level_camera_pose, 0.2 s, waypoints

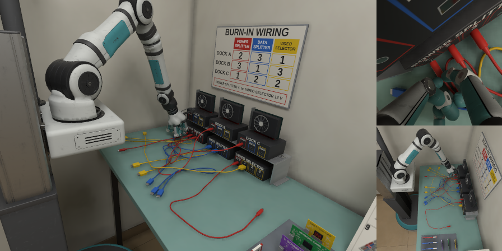R -1 478 1123, 39 88 27, -71 48 -51, 39, tips 0 28 100, 9 7 145, 16 22 108, -16 22 108, -7 8 144. Base. Camera 1305, 2 36 93, 100 -6 0
R500620531539588527429548449039t500500500i500500500m500500500r500500500l500500500 B500500500

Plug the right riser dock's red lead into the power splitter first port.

R501619532540587528429549449038i486487494r499500500l508484497
